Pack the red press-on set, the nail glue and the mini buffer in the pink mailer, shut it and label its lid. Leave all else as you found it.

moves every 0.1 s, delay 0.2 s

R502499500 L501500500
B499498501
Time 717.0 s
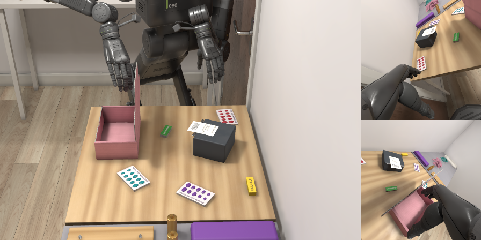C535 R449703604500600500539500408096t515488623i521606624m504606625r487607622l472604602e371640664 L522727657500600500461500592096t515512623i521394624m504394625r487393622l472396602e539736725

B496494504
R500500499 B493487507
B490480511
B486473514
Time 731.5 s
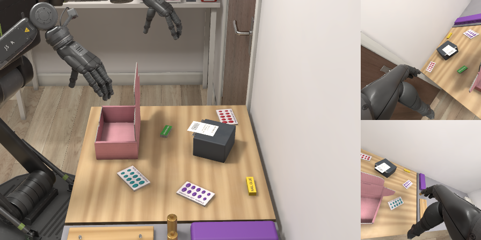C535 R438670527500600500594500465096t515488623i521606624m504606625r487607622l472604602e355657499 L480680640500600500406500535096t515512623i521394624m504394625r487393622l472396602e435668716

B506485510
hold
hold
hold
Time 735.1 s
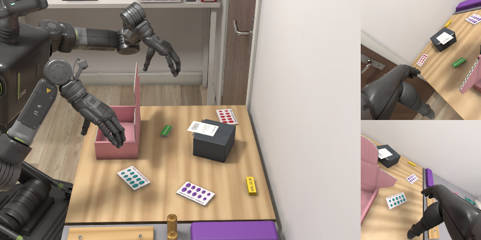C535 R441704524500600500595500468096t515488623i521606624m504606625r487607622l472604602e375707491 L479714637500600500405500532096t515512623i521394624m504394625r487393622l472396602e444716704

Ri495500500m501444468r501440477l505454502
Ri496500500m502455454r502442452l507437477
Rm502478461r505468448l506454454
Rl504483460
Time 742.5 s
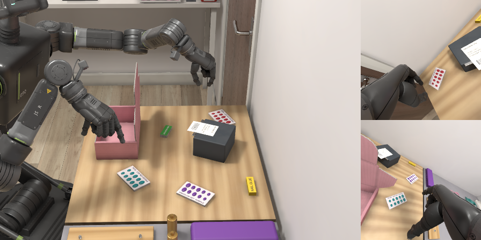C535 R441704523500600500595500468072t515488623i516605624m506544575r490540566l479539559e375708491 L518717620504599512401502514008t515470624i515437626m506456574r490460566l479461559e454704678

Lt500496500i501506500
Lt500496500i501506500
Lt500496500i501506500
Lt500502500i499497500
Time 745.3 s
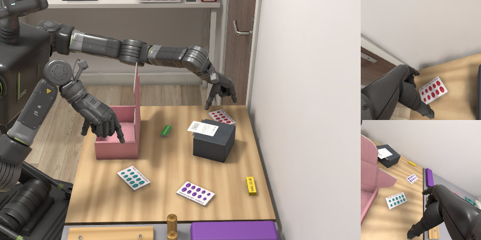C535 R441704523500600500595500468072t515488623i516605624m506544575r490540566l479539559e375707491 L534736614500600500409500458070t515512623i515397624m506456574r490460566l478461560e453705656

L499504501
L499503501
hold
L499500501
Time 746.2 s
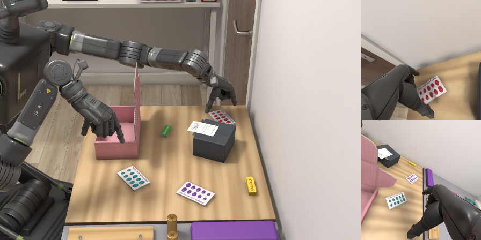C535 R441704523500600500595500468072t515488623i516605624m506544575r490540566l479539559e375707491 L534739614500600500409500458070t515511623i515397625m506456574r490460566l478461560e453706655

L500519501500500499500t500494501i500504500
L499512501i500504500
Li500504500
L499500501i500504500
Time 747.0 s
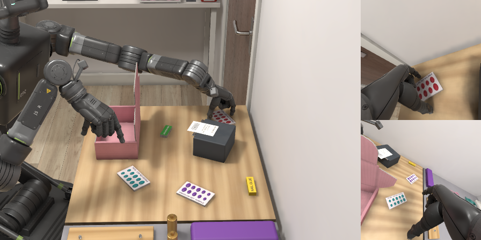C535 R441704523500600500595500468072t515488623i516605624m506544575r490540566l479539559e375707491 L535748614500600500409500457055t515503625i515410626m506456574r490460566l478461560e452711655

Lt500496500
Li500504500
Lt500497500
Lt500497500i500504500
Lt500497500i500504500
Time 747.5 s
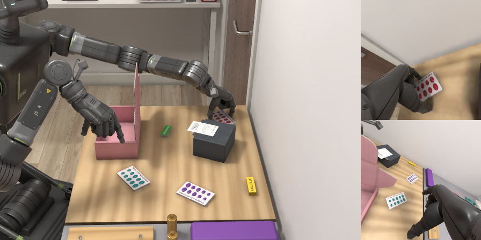C535 R441704523500600500595500468072t515488623i516605624m506544575r490540566l479539559e375707491 L535748614500600500409500457048t515498625i515414626m506456574r490460566l478461560e452711655

Lt500497500i500504500
Lt500497500i500504500
Lt500497500i500505500
Lt500497500i500505500
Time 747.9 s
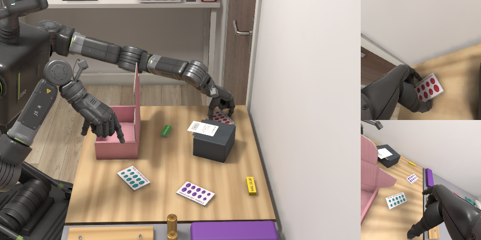C535 R441704523500600500595500468072t515488623i516605624m506544575r490540566l479539559e375707491 L535748614500600500409500458042t515495625i515419626m506456574r490460566l478461560e452711655

Lt500501500i500501500
Lt500495500i500505499m500500499r500500499l501500499
Lt500489500i501510499m500500497r500500497l501500497
Lt500486499i501512498
Lm500500497r500500497l501500497
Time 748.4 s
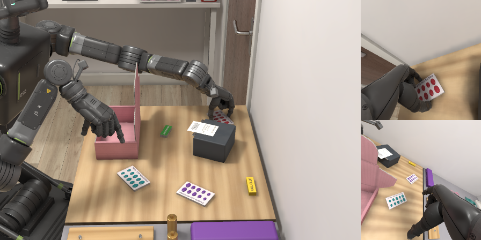C535 R441704523500600500595500468072t515488623i516605624m506544575r490540566l479539559e375707491 L535748614500600500409500458039t515494625i515422625m506456573r490460565l479461559e452711655

Lt501486499i501514498m500500497r500500497l501500497
Lm500500497
L499495501m500500497r500500497l500500498
L499487501m500500497r500499497l500500498
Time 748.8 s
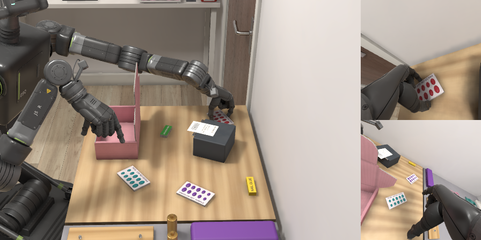C535 R441704523500600500595500468072t515488623i516605624m506544575r490540566l479539559e375707491 L535748614500600500409500458038t515493624i515423625m506456569r490460561l479461555e452711655

L493478503500502501500e503490507
R499499501 L476473509500507505500m500500497r500499498l500499498
L460474516500512508500
L447480521499516510500
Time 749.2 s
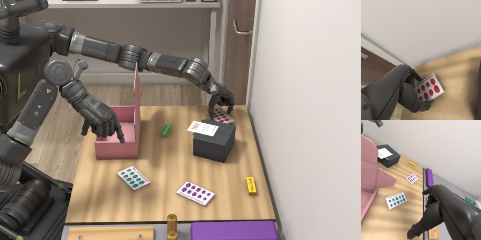C535 R441704523500600500595500468072t515488623i516605624m506544575r490540566l479539559e374707491 L533743614499600500409499459038t515493624i515423625m506456566r490459558l479461553e453709660

L440487524499518510500m500499498r500499499l500499499
L438491526499519509500e491515552
L438493528498520508500e488509556
L439494530495520507500r499499499l500499500e483496564
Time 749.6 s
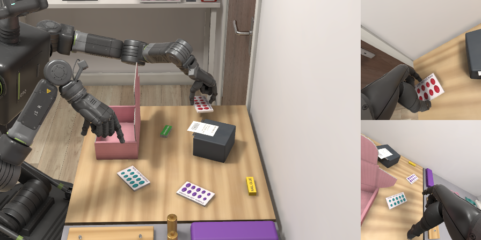C535 R441704523500600500595500468072t515488623i516605624m506544575r490540566l479539559e374708491 L508735624487599501402487484039t515493624i515423625m506455563r490458557l478459551e451715681

L438495532493521505500e476493568
L437495532491523504500e468497567
L437495529490527502500e463501563
L437491521491531500500e461496556
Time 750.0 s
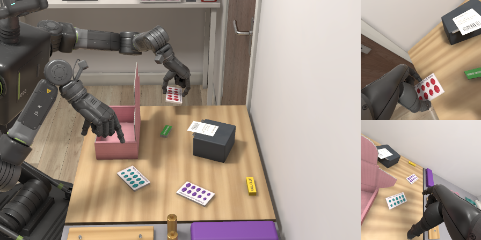C535 R441704524500600500595500468072t515488623i516605624m506544575r490540566l479539559e374707491 L483733636481598498403481514039t515492624i515423625m506455563r489458556l478458551e442714708

L436487511494535498500
L437481498498538495500
L440480485501540493500
L445480472503541490500
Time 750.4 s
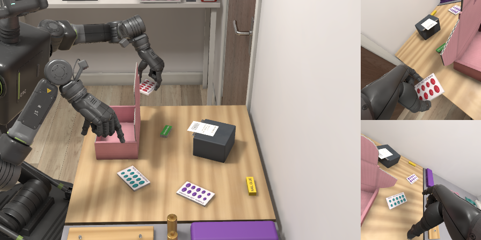C535 R441704524500600500595500468072t515488623i516605624m506544575r490540566l479539559e374707491 L458728642483599499420487558039t515492624i515423625m506455563r489458556l478458551e429712726

L452482460504539488500
L461485449503536487500
L472490441501532488500
L484498436499526490500
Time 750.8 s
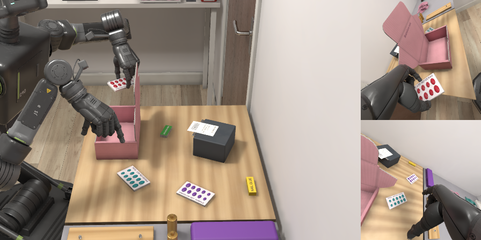C535 R441704524500600500595500468072t515488623i516605624m506544575r490540566l479539559e375708491 L441722630499600508454493589039t515492624i515423625m506455563r489458556l478458551e440712712

L495505435498520493500t500487499
L504512436498514495500
L511518438498511497500
L514526442497508498500
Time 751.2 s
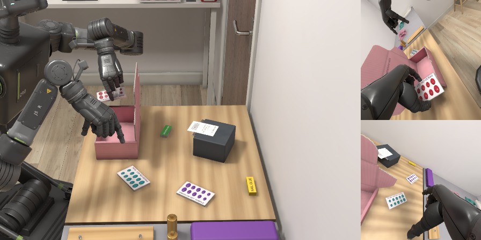C535 R441704523500600500595500468072t515488623i516605624m506544575r490540566l479539559e375707491 L437723601515599505488497599039t515493624i515423625m506455563r489458556l478458551e450715686

L515534449497505499500
L514541460498503499500
L511543472498502500500
L507535486
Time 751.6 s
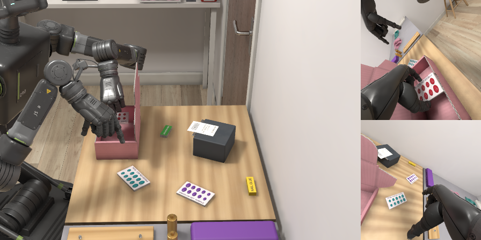C535 R441704523500600500595500468072t515488623i516605624m506544575r490540566l479539559e374707491 L441734581517599502497499600039t515493624i515423625m506455563r489458556l478458551e450722671

L503523495
L501511500
hold
hold
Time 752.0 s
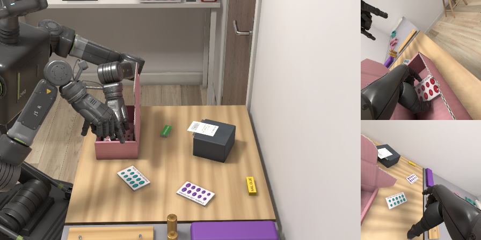C535 R441704523500600500595500468072t515488623i516605624m506544575r490540566l479539559e374707491 L444747575517599500499500600039t515493624i515423625m506455563r489458556l478458551e448728671

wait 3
L500499501
hold
hold
L500499502
hold
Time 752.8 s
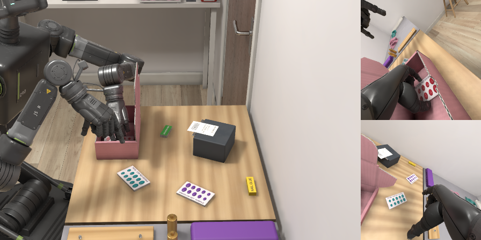C535 R441704523500600500595500468072t515488623i516605624m506544575r490540566l479539559e374707491 L444747575517599500498500600039t515493624i515423625m506455563r489458556l478458551e447728671

hold
Lt499492500i501508499
Lt500499500i500501500
Lt500501500i500499500
Lt500501500i500499500
Lt500502500i500498500
Lt500502500i500498500
Lt500506500i500490500m500501503r500501502l500501502
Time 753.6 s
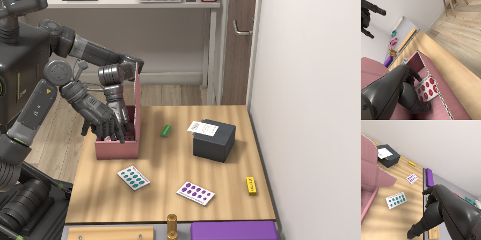C535 R441704523500600500595500468072t515488623i516605624m506544575r490540566l479539559e374707491 L444747576517599500498500600043t515495624i515420625m506455563r489458556l478458551e447728671

Lt500511500i500484500m500502507r500501504l501502503
Lt500514499i500484500m500502507r501503505l501503504
Lt500511498i500484498m500500506r500501506l501501505
Lt500506499m500499505
Lr500499503l500499503
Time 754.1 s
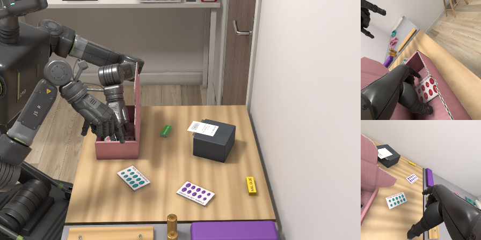C535 R441704523500600500595500468072t515488623i516605624m506544575r490540566l479539559e374707491 L444747576517599500498500600064t515509624i515403626m506457569r490460561l478461555e447728671

Li501498500r500500502l500500502
Lm500500501r500500502
Lt500499500
hold
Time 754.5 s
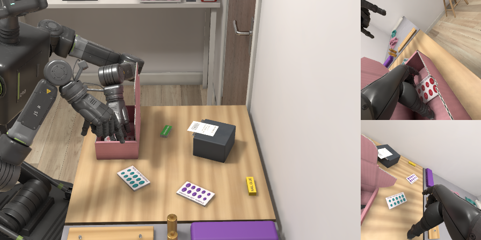C535 R441704523500600500595500468072t515488623i516605624m506544575r490540566l479539559e374707491 L444747576517599500498500600072t515512623i515394624m506456574r490460565l478461559e447728671

hold
hold
L499495501
L498485501
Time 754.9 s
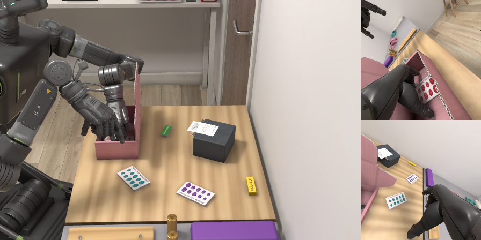C535 R441704523500600500595500468072t515488623i516605624m506544575r490540566l479539559e374707491 L444747576517599500498500600070t515511623i516396624m506456574r490460566l478461559e447728671

L497472504500501499500
L496456509
L495445516500502499500
L495440524499503498500
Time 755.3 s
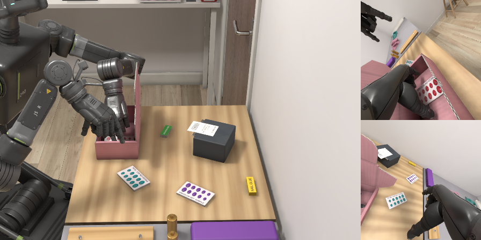C535 R441704523500600500595500468072t515488623i516605624m506544575r490540566l479539559e374707491 L443734578518598500499500600070t515511623i516396624m506456574r490459566l478461559e450723670

L496441532499505497500
L498444537498506497500
L502446538496507497500
L508445536494508497500
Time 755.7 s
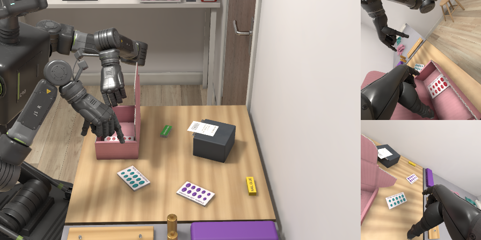C535 R441704523500600500595500468072t515488623i516605624m506544575r490540566l479539559e374707491 L442714588521598497505502600070t515511623i516396624m506456574r490459566l478461559e453710675

L517444531491508498500
L529446521489508501500
L541456512488506503500
L552471505490503506500
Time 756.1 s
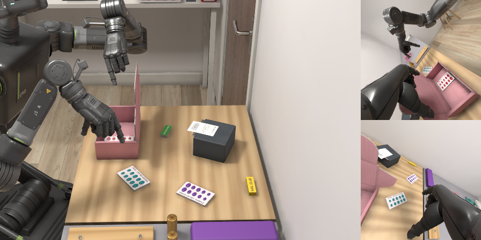C535 R441704524500600500595500468072t515488623i516605624m506544575r490540566l479539559e374708491 L451689600521596480518516597070t515511623i516396624m506456574r490459566l478461559e453703684

L558492502495501508500
L554518498501502509500
L544540495506503507500
L532554492510505506500
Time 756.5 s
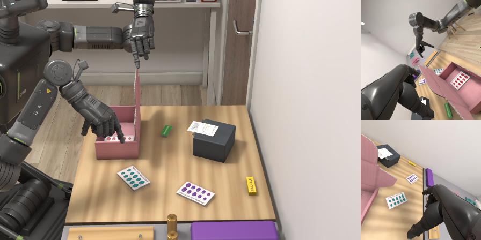C535 R441704523500600500595500468072t515488623i516605624m506544575r490540566l479539559e374708491 L473689600509596475519523596070t515511623i516396624m506456574r490459566l478461559e453703682

L521559490511506504500
L515563489511507503500
L511563489511507502500e499515486
L508563490510507502500
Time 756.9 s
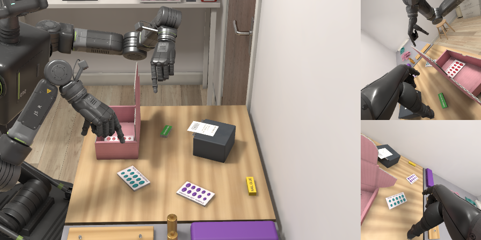C535 R441704523500600500595500468072t515488623i516605624m506544575r490540566l479539559e374707491 L482714596502599489526510596070t515511623i516396624m506456574r490459566l478461559e453710676

L506557492508506501500
L503545496505504500500
L500529498503502499500
L499513500
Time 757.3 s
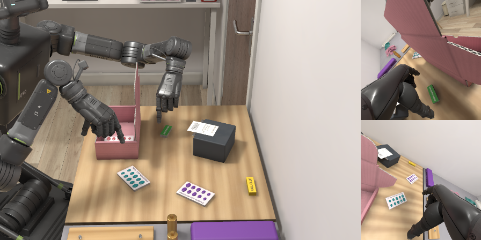C535 R441704523500600500595500468072t515488623i516605624m506544575r490540566l479539559e375708491 L484734593500600499533501594070t515511623i516396624m506456574r490459566l478461559e452716671

L499503501
hold
hold
hold
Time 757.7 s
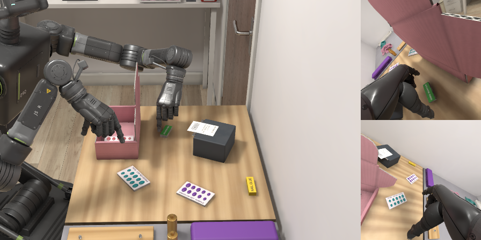C535 R441704523500600500595500468072t515488623i516605624m506544575r490540566l479539559e375708491 L484738593500600500533500594070t515511623i516396624m506456574r490459566l478461559e452718671

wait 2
L500508501t500490501i499505501
L500518501
L501523501t500491501i499505500
L501519501t500493500i500500499
L500511501t500493500
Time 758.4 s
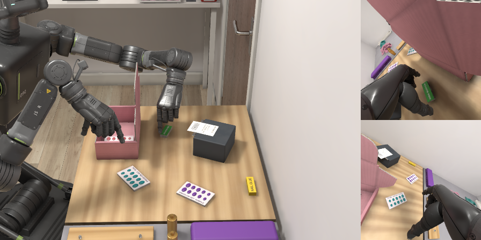C535 R441704523500600500595500468072t515488623i516605624m506544575r490540566l479539559e375708491 L484743593500600500533500594057t515503624i515404627m506456574r490459566l478461559e451721672

L499505501t500494500i500496498
Lt500493500
Lt500494500
L499500500t500495500i500491498
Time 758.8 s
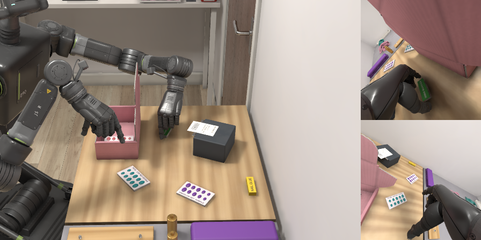C535 R441704523500600500595500468072t515488623i516605624m506544575r490540566l479539559e375708491 L484748593500600500533500594048t515495624i515407627m506456574r490459566l478461559e450723672

Lt500495500
Lt500495500
hold
Lt500497500
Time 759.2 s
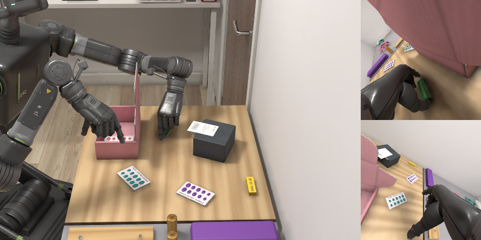C535 R441704523500600500595500468072t515488623i516605624m506544575r490540566l479539559e375708491 L484748593500600500533500594045t515488624i515399625m506456574r490459566l478461559e450723672

Lt500497500
hold
hold
Lt500498500
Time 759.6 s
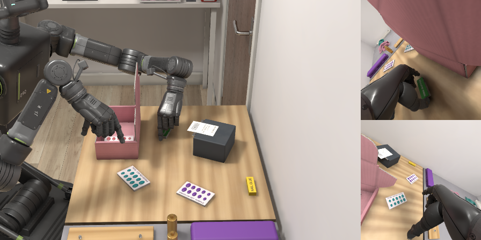C535 R441704523500600500595500468072t515488623i516605624m506544575r490540566l479539559e375708491 L484748593500600500533500594042t515484624i515399625m506456574r490459566l478461559e450723672

hold
hold
hold
Lt500499500
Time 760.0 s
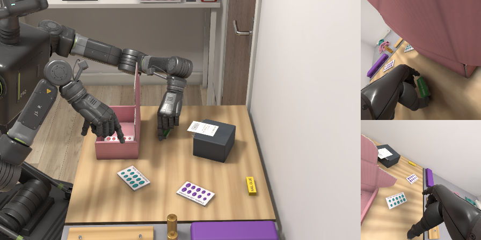C535 R441704523500600500595500468072t515488623i516605624m506544575r490540566l479539559e375708491 L484748593500600500533500594040t515482624i515399625m506456574r490459566l478461559e450723672

hold
Lt501500500i500503501
Lt500503500i501500500
Lt500499500i500503500
Lt500499500
hold
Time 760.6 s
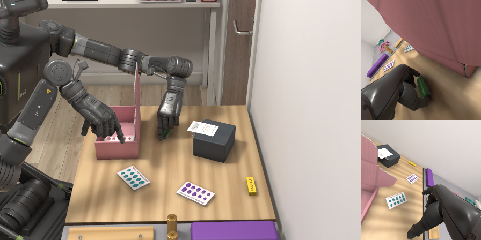C535 R441704523500600500595500468072t515488623i516605624m506544575r490540566l479539559e375708491 L484748593500600500533500594039t515483624i515402626m506456574r490459566l478461559e450723672

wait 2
Lt500499500i500493498
Li500492498
Lt500498500
hold
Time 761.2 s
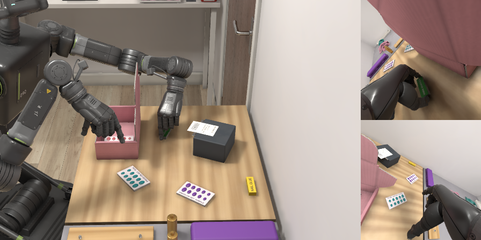C535 R441704523500600500595500468072t515488623i516605624m506544575r490540566l479539559e375708491 L484748593500600500533500594037t515481624i515402626m506456574r490459566l478461559e450723672

hold
Lt500499500
Lt500504500
Lt500499500i500505502r500500499l501500500
Lt500502500i500501500r500501500
Lt500499500i500503500
Li500503499r500500501
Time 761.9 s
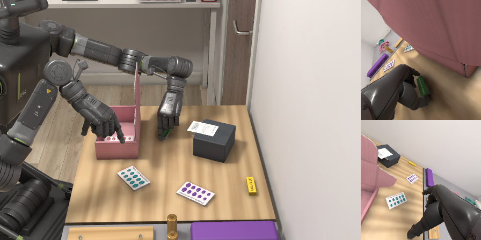C535 R441704523500600500595500468072t515488623i516605624m506544575r490540566l479539559e375708491 L484748593500600500533500594037t515481624i515402626m506456574r490460566l479461559e450723672

Li500504500
Li500504500
Li500505500
Lt500499500i500505500
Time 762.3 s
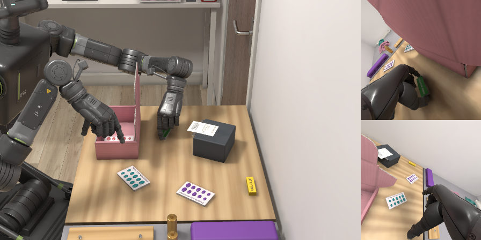C535 R441704523500600500595500468072t515488623i516605624m506544575r490540566l479539559e375708491 L484748593500600500533500594035t515481624i515406625m506456574r490460566l479461559e450723672

Lt500503500i500501500
Lt500497500i500504501m500500499r500500499
Lt500491499i500509501m500500497r500500497l500500498
Lt501488498i501513501
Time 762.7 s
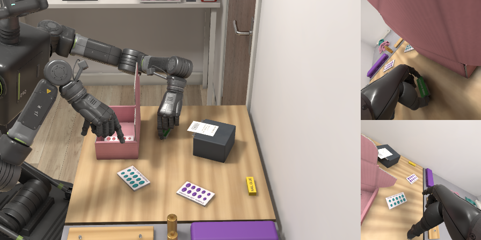C535 R441704523500600500595500468072t515488623i516605624m506544575r490540566l479539559e375708491 L484748593500600500533500594035t515482624i515409626m506456574r490460566l479461559e450723672

Lm500500497r500500497l501500497
Li501512500m500500497r500500497
Lm500500497r500500497l501499498
Lm500500497r500500497l500500498
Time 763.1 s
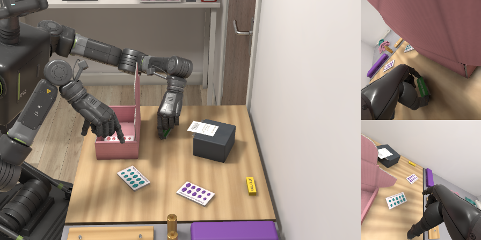C535 R441704523500600500595500468072t515488623i516605624m506544575r490540566l479539559e375708491 L484748593500600500533500594032t515480624i515410626m506456570r490460563l479461557e450723672

L500497501t500489498m500500497r500500497l500500498
L500489501
L499476501i500511500m500500497r500499497l500499498
L496458501501497499500
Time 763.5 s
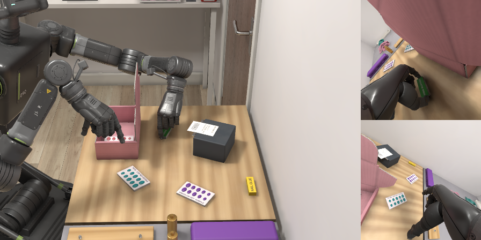C535 R441704523500600500595500468072t515488623i516605624m506544575r490540566l479539559e375708491 L484747593500600500533500594033t515481624i516411626m506456566r490460560l479460554e450722672

L493443501502494498500
L491434501503491496500t501489498m500499498r500499499l500499499e508466500
L489432501503489495500e508462499
L486432501503488495500e506461497
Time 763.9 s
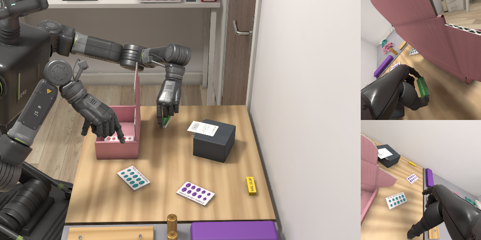C535 R441704523500600500595500468072t515488623i516605624m506544575r490540566l479539559e375708491 L483726593503600503526497596033t515481624i515411626m506456564r490459557l478459552e453712671

L485433501503488495500r499499499l500499499
L482432501502487494500
L477434500500486492500
L467439500498484489500
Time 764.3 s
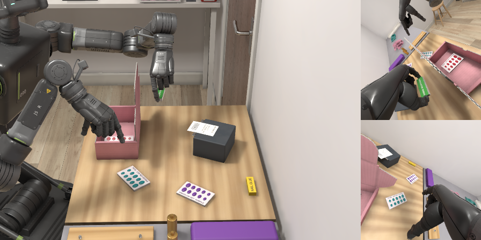C535 R441704523500600500595500468072t515488623i516605624m506544575r490540566l479539559e374707491 L478702594509599507511492599033t515481624i515411626m506455563r490458556l478458551e455696670

L457449500496483486500e497463508
L445470500494484485500e496469515
L438494501494484486500e495473517
L441521502495483492500e497486512
